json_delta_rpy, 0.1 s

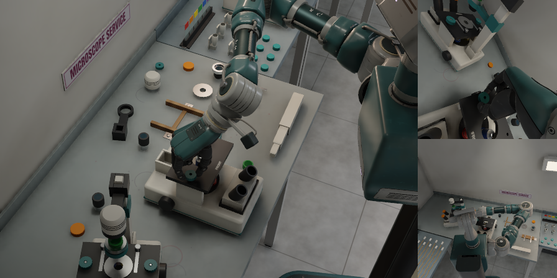R 457 16 153, 1 -1 -100, 89 45 1, 11, tips 17 28 125, 15 63 126, 7 45 69, -10 42 61, -22 41 56. Base. Camera 385 862 1186, 3 -68 -73, -99 -9 5

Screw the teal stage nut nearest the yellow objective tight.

{"arm": {"grip": 0.16, "thumb": {"thumb_x": -2.6, "thumb_y": 0.0, "thumb_z": -0.5}, "index": {"index_x": 2.5, "index_y": 0.1, "index_z": -0.4}}}
